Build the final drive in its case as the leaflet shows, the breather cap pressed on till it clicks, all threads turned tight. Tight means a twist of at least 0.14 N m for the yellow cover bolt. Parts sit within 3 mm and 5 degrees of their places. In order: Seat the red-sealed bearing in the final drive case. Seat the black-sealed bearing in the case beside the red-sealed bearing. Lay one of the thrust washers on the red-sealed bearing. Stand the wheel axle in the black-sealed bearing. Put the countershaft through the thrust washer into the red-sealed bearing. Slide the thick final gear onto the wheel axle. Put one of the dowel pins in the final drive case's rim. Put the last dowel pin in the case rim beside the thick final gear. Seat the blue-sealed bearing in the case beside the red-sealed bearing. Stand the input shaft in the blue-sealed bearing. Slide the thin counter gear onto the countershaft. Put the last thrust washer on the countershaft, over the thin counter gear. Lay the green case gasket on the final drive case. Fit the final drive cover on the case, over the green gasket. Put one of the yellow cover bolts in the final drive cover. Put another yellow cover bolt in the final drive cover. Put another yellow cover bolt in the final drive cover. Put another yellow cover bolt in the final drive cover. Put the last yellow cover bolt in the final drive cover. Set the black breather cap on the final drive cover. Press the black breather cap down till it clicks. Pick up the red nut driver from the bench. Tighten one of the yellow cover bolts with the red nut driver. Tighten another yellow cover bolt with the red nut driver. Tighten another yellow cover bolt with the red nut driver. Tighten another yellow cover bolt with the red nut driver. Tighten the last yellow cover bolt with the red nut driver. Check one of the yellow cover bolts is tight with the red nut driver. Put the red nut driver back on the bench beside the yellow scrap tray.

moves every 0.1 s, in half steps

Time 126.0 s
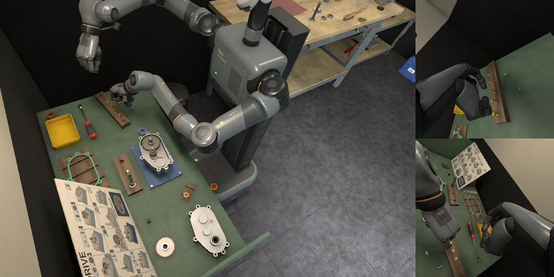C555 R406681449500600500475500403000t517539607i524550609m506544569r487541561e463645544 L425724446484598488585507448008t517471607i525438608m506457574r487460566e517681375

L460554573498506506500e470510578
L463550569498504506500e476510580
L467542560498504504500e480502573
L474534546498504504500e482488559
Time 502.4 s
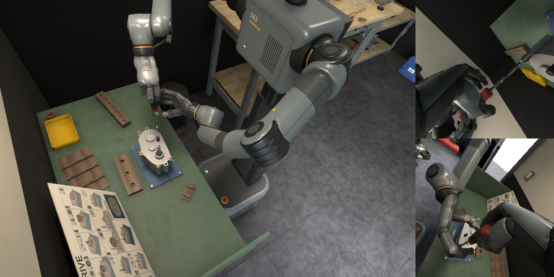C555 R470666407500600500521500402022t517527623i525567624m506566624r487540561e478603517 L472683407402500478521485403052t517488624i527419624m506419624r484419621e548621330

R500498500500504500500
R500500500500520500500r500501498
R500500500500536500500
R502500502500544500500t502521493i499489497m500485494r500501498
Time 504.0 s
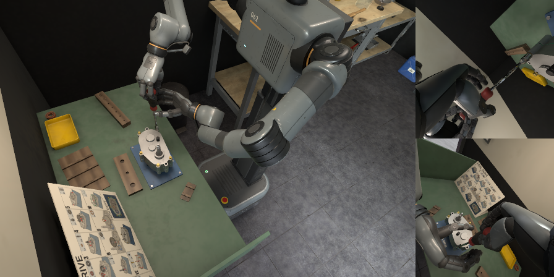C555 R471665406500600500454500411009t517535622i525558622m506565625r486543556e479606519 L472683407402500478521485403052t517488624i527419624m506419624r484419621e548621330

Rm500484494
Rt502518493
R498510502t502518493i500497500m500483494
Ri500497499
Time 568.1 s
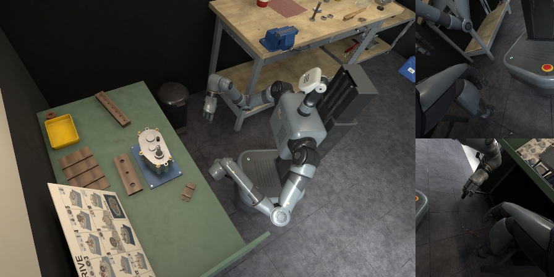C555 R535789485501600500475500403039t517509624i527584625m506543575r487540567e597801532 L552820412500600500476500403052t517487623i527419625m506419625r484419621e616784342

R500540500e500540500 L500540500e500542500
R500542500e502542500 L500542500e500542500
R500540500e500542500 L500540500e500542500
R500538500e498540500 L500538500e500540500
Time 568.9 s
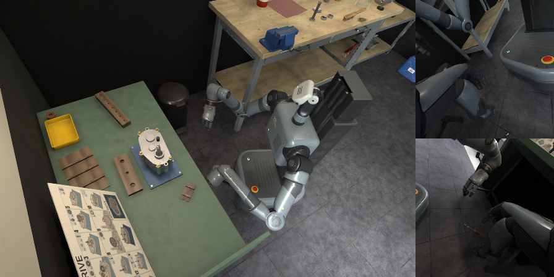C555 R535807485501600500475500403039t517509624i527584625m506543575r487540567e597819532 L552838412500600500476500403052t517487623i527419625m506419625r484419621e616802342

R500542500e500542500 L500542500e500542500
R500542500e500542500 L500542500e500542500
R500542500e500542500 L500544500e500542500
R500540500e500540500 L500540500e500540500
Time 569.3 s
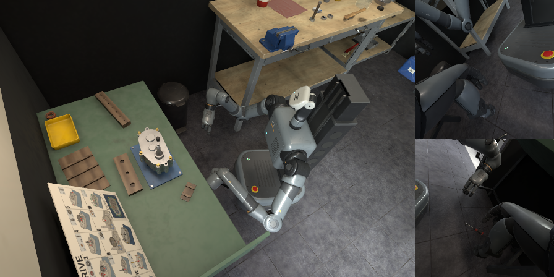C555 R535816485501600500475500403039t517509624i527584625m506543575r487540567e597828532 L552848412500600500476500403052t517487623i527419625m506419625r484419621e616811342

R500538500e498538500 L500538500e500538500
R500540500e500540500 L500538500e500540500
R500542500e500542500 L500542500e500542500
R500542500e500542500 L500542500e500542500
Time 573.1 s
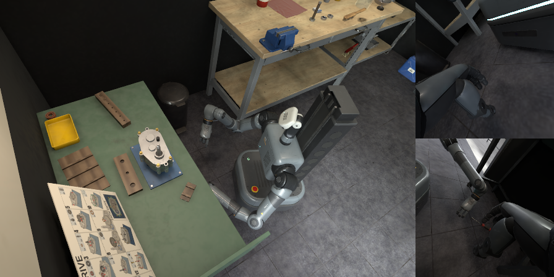C555 R535851485501600500475500403039t517509624i527584625m506543575r487540567e596864532 L544925423501600500477500403053t517488623i527419625m506418625r484418621e610860358

hold
hold
hold
B503500500
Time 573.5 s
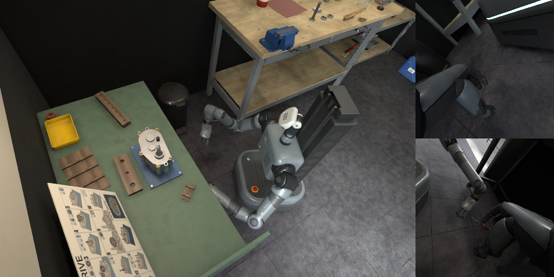C555 R535851485501600500475500403039t517509624i527584625m506543575r487540567e596864532 L544926423500600500477500403053t517488623i527419625m506418625r484418621e610861359

B512500500
B524500500
B537500500
B547500500
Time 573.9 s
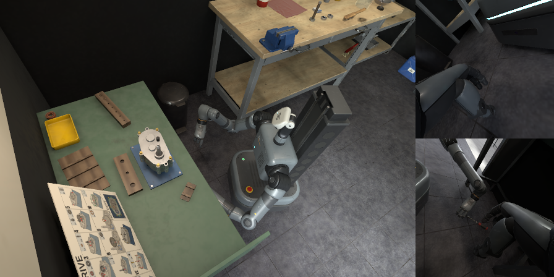C555 R522851484500600500475500403039t517509624i527584625m506543575r487540567e586864531 L532926422500600500477500403053t517488623i527419625m506418625r484418621e600861358

B555500500
B560500500
B563500500
B562500500
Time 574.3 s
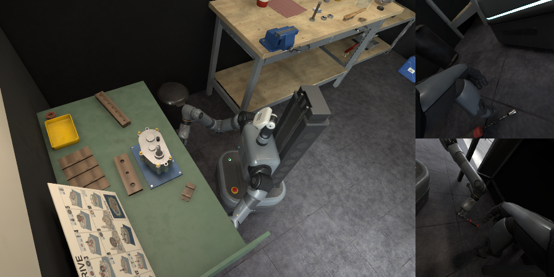C555 R496851481501600500475500403039t517509624i527584625m506543575r487540567e561864529 L505926419500600500477500403053t517488623i527419625m506418625r484418621e575861355

B559500500
B553500500
B544500500
B533500500
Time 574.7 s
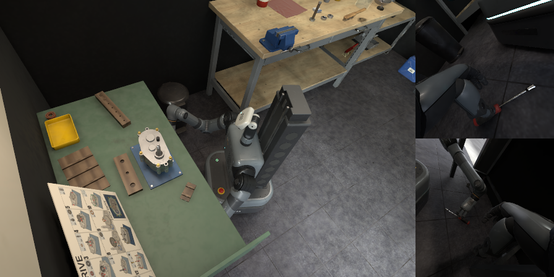C555 R475851479501600500475500403039t517509624i527584625m506543575r487540567e538864526 L484926417500600500477500403053t517488623i527419625m506418625r484418621e552860353

B521500500
B509500500
hold
hold
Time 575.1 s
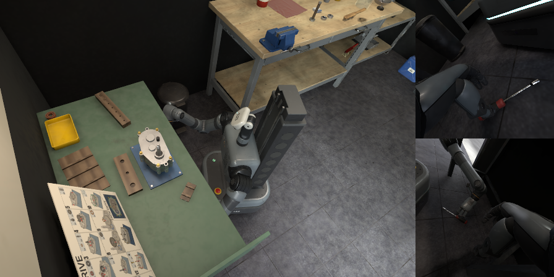C555 R471851479501600500475500403039t517509624i527584625m506543575r487540567e532864526 L480926417500600500477500403053t517488623i527419625m506418625r484418621e546861352

hold
hold
L500512500
L500524500
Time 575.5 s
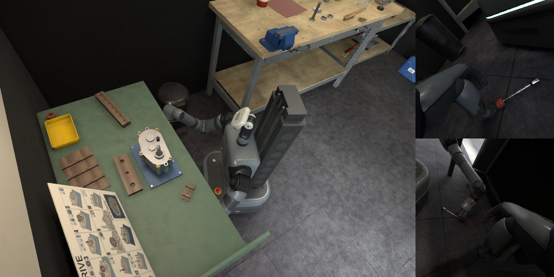C555 R471851479501600500475500403039t517509624i527584625m506543575r487540567e532864526 L480928417500600500477500403053t517488623i527419625m506418625r484418621e546861353

L500536502
L500544502
L500548502
L502548502500498502500
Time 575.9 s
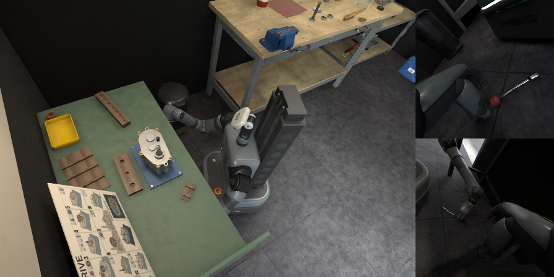C555 R471851479501600500475500403039t517509624i527584625m506543575r487540567e532864526 L480937417500600500477500403053t517488623i527419625m506418625r484418621e546863356

L500544502
L500538500
L500528502
L502520500
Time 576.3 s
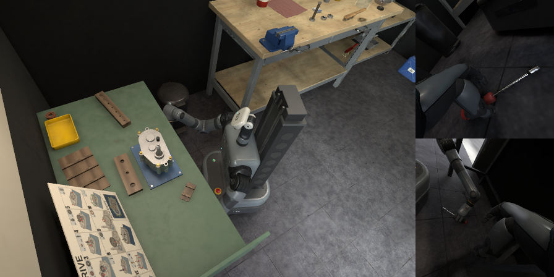C555 R471851479501600500475500403039t517509624i527584625m506543575r487540567e532864526 L480945418500600500478500403053t517488623i527419625m506418625r484418621e545864360

L500514500
L500514500
L500514502
L500514500
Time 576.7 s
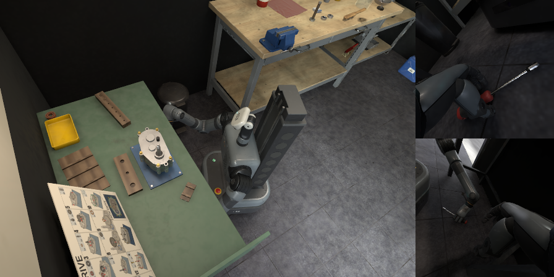C555 R471851479501600500475500403039t517509624i527584625m506543575r487540567e532864526 L480948418500600500478500403053t517488623i527419625m506418625r484418621e545865361

L498512500
L500510500
L500506500
hold
Li500499500
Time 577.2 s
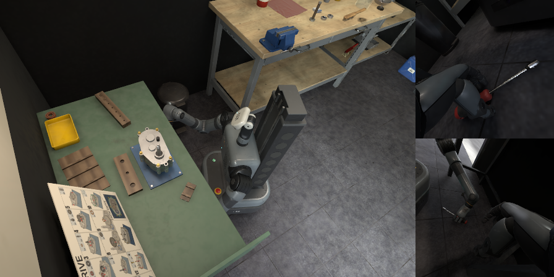C555 R471851479501600500475500403039t517509624i527584625m506543575r487540567e532864526 L480950418500600501478501403053t517488623i527419625m506418625r484418621e544865362

Lm500499500
Lt500497500i500502500m500503500r500503500
L500500500t500495500i500505500m500505500r500505500
L500498500t500495500
L500494498t500496500i500505500m500505500r500505500
L500490500t500496500i499506500m500505500r500505500
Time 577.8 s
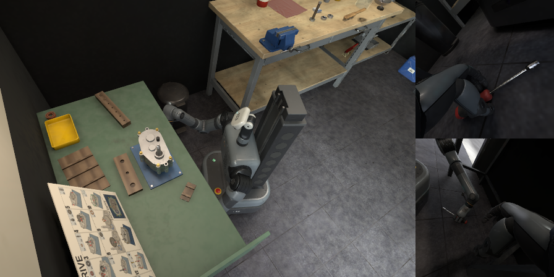C555 R471851479501600500475500403039t517509624i527584625m506543575r487540567e532864526 L480949418500600500478500403042t517483624i526424625m506424625r485424621e544865362

L500488500t500496500i499506500m500505500r500505500
L500486500t500496500i499506500m500505500r500505500
L500482500t500496500i499506500m500505500r500505500
L500476500t500496500i499506500m500505500r500505500
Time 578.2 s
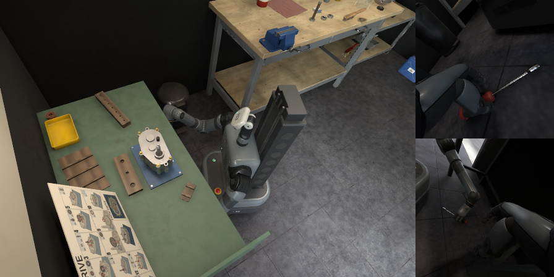C555 R471851479501600500475500403039t517509624i527584625m506543575r487540567e532864526 L480945418500600500478500403031t517478624i525432625m506430625r485430621e545865361

L500470500t500496500i499507500m500505500r500505500
L500468500t500496500i499507500m500505500r500505500
L500468498t500496500i499507500m500505500r500505500
L500472500t500495500i499507500m500505500r500505500
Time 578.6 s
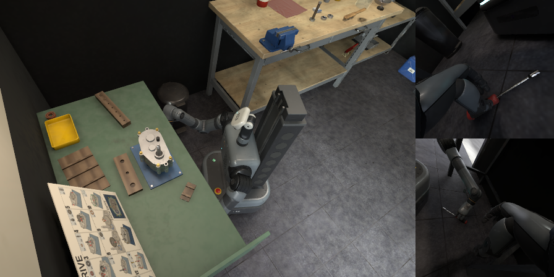C555 R471851479501600500475500403039t517509624i527584625m506543575r487540567e532864526 L480938418499600500478500403019t517474624i525440625m506436625r486436621e546863357

L500484500t500495500i499507499m500505500r500505500
L500494500t500495500i499507499m500506500r500505500
Lt500495500i499506500m500506500r500505500
Lt500495500m500506500r500505500
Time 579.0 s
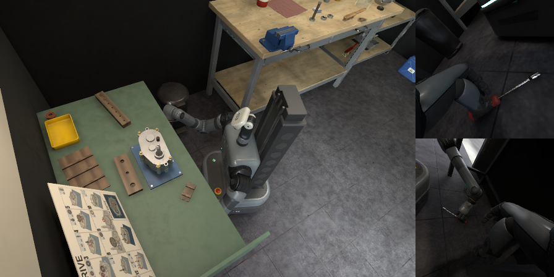C555 R471851479501600500475500403039t517509624i527584625m506543575r487540567e532864526 L480937418500600500478500403006t517468624i524447625m506443625r486442621e546863357

Lt500495500m500506500r500505500
Lt500499500i501493499m500496500r500497500
Lt500506500i501487500m500489500r499491500
Lt500513500i501486499m500484500r499489500
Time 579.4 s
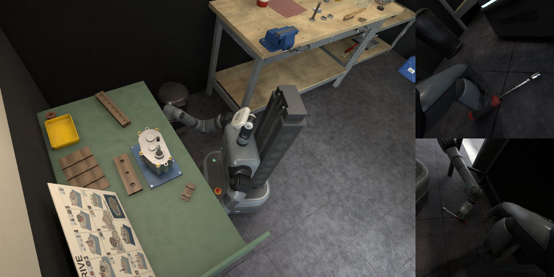C555 R471851479501600500475500403039t517509624i527584625m506543575r487540567e532864526 L480937418500600500478500403012t517468624i525441625m506439625r486439621e546863357

Lt500517500i502481500m500483500r499487500
Lt500518500i502480500m500482500r499485500
hold
Lr499489500
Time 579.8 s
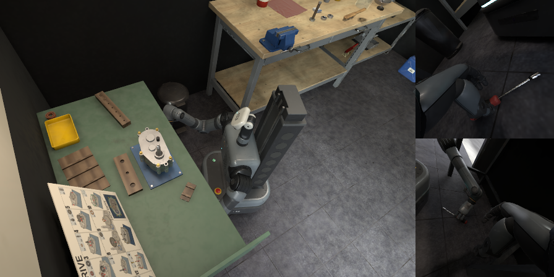C555 R471851479501600500475500403039t517509624i527584625m506543575r487540567e532864526 L480937418500600500478500403051t517487624i527420625m506420625r485423621e546863357

hold
hold
hold
L500502500
L498510500
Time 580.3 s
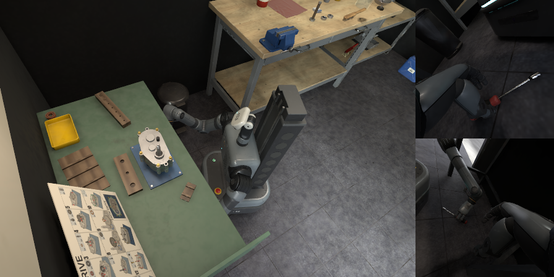C555 R471851479501600500475500403039t517509624i527584625m506543575r487540567e532864526 L480937418500600500478500403054t517489624i527418625m506418625r484418621e546863357

L498520502
L498528502
L498530502500498500500
L498526502
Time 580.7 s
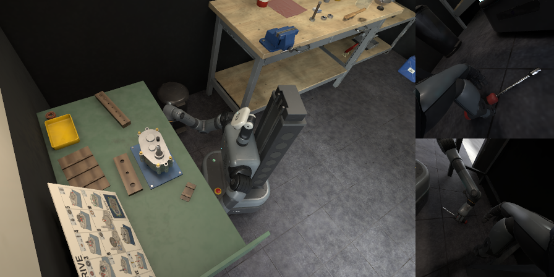C555 R471851479501600500475500403039t517509624i527584625m506543575r487540567e532864526 L480943418500600500478500402054t517489624i527418625m506418625r484418621e545864359

L500520500
L500516500
L500514500
L500514500
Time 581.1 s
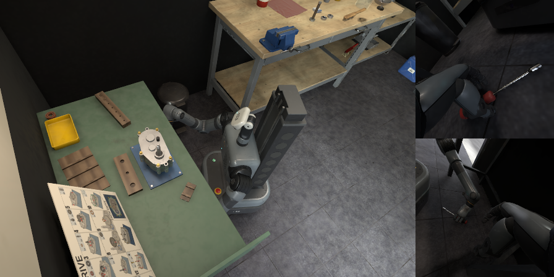C555 R471851479501600500475500403039t517509624i527584625m506543575r487540567e532864526 L479946418500600500478500402054t517489624i527418625m506418625r484418621e545865361

L500514500
L500512500
L500510500
L500506500
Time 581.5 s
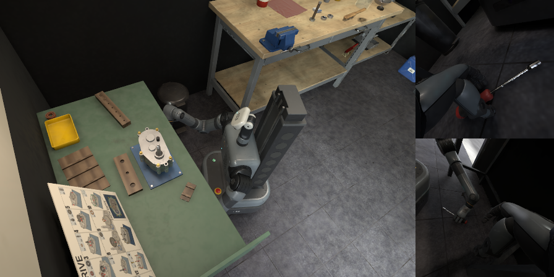C555 R471851479501600500475500403039t517509624i527584625m506543575r487540567e532864526 L479949418500600500478500402054t517489624i527418625m506418625r484418621e544865363

hold
Lm500499500
hold
Lt500496500i500503500m500503500r500503500
Lt500495500i500505500m500505500r500505500
Lt500495500
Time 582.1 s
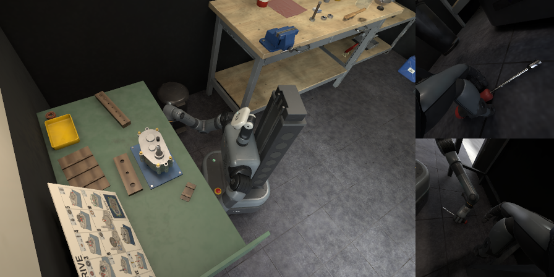C555 R471851479501600500475500403039t517509624i527584625m506543575r487540567e532864526 L479950418500600500478500402047t517485624i526422625m506421625r485421621e544865363

Lt500496500i500505500m500505500r500505500
Lt500496500i500505500m500506500r500505500
Lt500496500i500505500r500505500
Lt500496500i499505500m500506500r500505500
